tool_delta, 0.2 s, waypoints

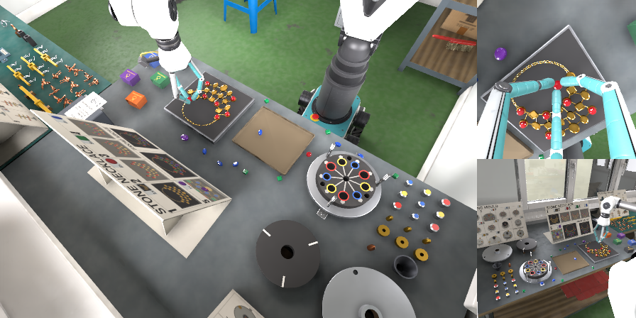R -202 609 547, 0 100 0, 27 0 96, 11, tips 0 -10 200, 12 7 199, -10 6 199. Base. Camera 668, -6 88 46, 100 7 0

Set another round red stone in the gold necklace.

R516519505499500500489t500503499i495497498m506497498 B500500500
